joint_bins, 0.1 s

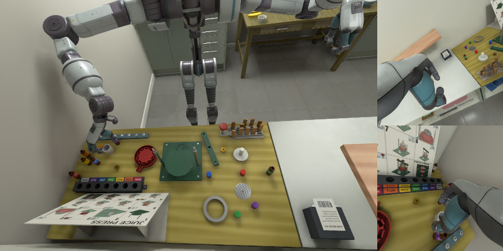R joints 105 71 -123 108 44 -67 100, 621 -509 117, -1 -1 -100, 70 -71 0, 65, tips 22 15 153, 30 101 155, 6 101 155. L joints -29 66 70 126 82 -91 14, 383 571 422, 0 0 -100, -100 0 0, 12, tips 24 -35 133, 26 -81 135, 9 -54 93. Torso joints 569. Base. Camera 1045 53 899, -55 -12 -82, -2 99 -13

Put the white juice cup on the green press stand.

126 136 132 126 133 150 93 141 128 128 128 128 128 128 128 128 128 128 128 128 128 128 128 128 25 128 128 128 128 128 128 128 128 128 128 128 128 128
